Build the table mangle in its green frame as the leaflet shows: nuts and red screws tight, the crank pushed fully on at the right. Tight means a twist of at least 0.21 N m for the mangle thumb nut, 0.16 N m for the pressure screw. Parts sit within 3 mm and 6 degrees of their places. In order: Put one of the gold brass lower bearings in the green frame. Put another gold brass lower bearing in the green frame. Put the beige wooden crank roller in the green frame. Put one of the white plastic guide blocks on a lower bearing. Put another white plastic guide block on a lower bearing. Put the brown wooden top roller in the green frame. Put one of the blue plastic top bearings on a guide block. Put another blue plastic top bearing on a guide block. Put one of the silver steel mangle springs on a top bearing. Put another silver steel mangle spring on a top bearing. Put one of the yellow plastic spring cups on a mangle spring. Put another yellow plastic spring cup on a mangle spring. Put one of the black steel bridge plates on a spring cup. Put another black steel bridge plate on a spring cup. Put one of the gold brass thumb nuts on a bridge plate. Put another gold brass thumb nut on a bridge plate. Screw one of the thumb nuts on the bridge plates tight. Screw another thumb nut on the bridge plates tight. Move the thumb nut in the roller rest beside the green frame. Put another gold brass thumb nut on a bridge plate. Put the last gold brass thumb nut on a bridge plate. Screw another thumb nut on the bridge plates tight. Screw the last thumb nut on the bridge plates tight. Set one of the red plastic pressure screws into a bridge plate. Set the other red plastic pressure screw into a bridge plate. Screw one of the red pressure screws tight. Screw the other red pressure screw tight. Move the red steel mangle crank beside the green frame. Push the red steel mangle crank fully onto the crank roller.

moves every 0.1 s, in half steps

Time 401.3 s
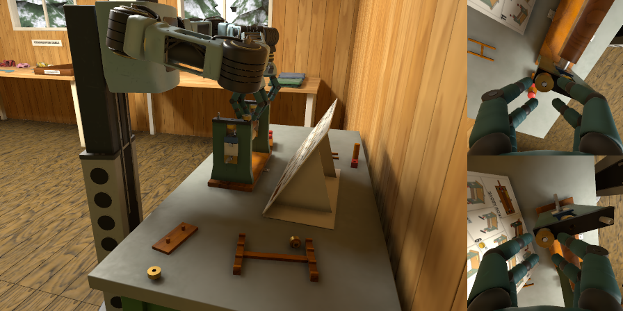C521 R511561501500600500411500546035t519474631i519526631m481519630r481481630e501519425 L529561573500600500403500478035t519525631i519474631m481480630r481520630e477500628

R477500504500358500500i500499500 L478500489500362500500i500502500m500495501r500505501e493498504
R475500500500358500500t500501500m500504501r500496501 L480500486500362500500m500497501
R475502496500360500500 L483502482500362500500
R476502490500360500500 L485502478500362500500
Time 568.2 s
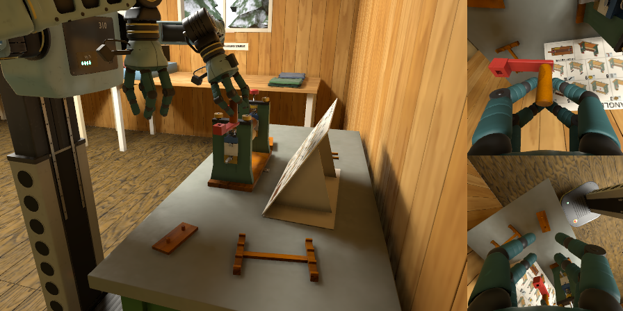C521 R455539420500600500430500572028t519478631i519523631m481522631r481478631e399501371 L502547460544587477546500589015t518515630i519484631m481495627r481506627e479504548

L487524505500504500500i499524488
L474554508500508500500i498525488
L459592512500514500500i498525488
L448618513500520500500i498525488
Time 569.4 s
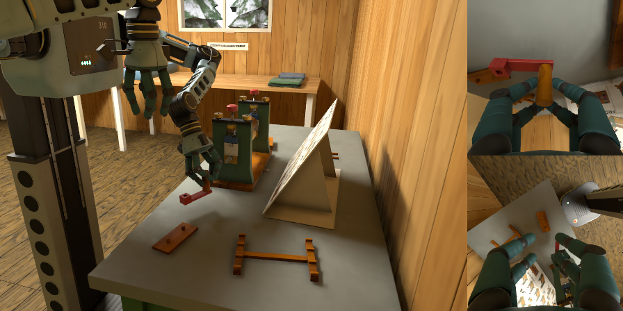C521 R455539420500600500430500572028t519478631i519523631m481522631r481478631e399501371 L481599464535586464572499569015t518515630i519484631m481495627r481506627e474528555

L493564504i498525487e490528494
L497546504i498525487e492520493
L498528501i498525487
L498514501i498525488
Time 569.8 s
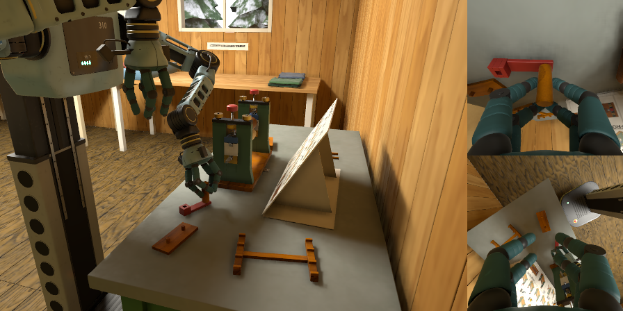C521 R455539420500600500430500572028t519478631i519523631m481522631r481478631e399501371 L481609464535586463573499568015t518516630i519484631m481495627r481506627e473532554

Lt501487495i498525488
L498502501i498525488m500512494
Li498524488
Li498524488
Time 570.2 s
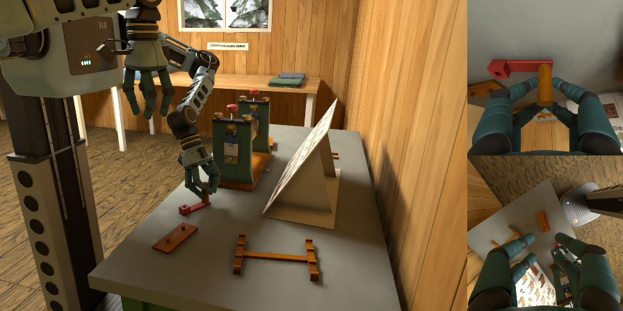C521 R455539420500600500430500572028t519478631i519523631m481522631r481478631e399501371 L481609464535586463573499568015t519516630i519484631m481495627r481506627e473532554

Rt500493500i500506500m500507500r500493500 Lt500492498i499515494m500507497r500493497
Lt500499499i500503499m500501499r500499499
Ri500506500 L498500501t500502500i500498500m500498500r500502500
L498498501t500504500i500496500m500496500r500504500
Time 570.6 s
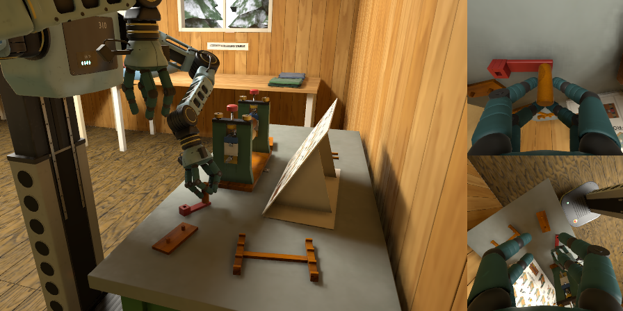C521 R455539420500600500430500572039t519472631i519528631m481528631r481472632e399501371 L481609464535586463573499568018t519517631i519483631m481493628r481507628e473532554

R499510507 L498490501t500508500i500492500m500489501r500510501
R505532520 L498468501t500510500i500490500m500485502r500514502
R511560535 L498448501501500502500t500506500i500494500m500486503r500514503
R516586553498500501500 L497434502505502504500m500489502r500511502
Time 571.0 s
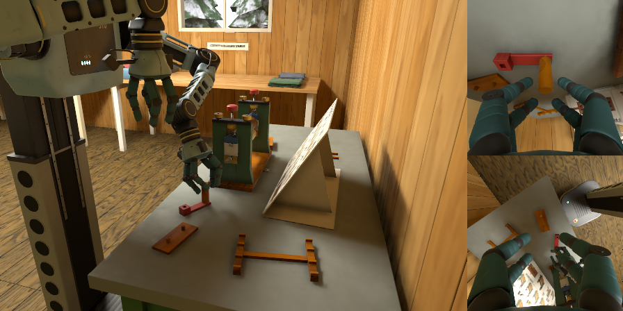C521 R456544423500600500430500572041t519471631i519529631m481529631r481471632e401503371 L481604464534586463573500568036t519526631i519474631m481481629r481519629e473531555

R521604562 L481434506511504508500r500507502e516458500
R523614570498502501500 L447448516519506513500m500496501e515462489
R522618572 L412466527527510519500e512472480
R522618572500500500500 L380482536535514526500e508484470
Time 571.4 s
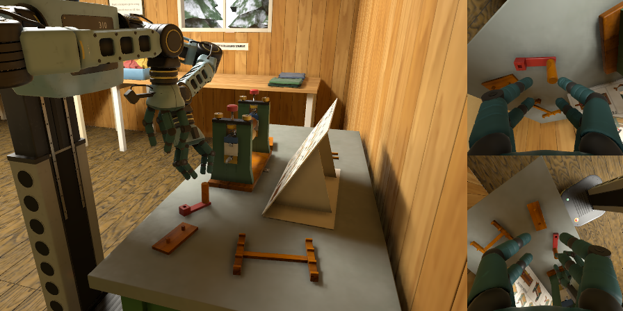C521 R460564435498600498431500572042t519471631i519529631m481529631r481471632e411510377 L471594467526592472576498565036t519526631i519474631m481475631r481525631e476525554

R522618572500500500500 L363492543540518530500e504494459
R521618571498500501500 L354498543544518533500e501504449
R521620571 L361502542541518532500e498510448
R522620568497502499500 L376504537534514527500e495514455
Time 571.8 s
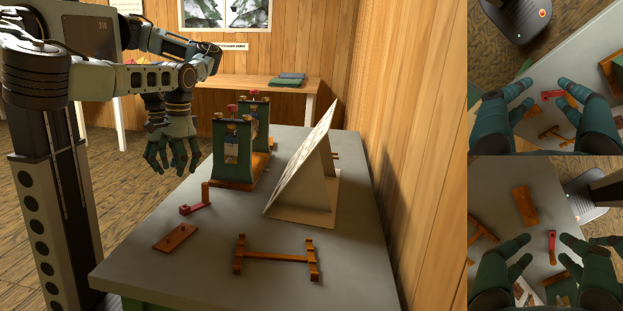C521 R464584446496600497431499572042t519471631i519529631m481529631r481471632e421519386 L448594474507599492583498556036t519526631i519474631m481474631r481525631e476525547

R521620566 L405504531522510519500
R519620563499502498500 L442504519
R515614551 L473502509506502506500
R510600534
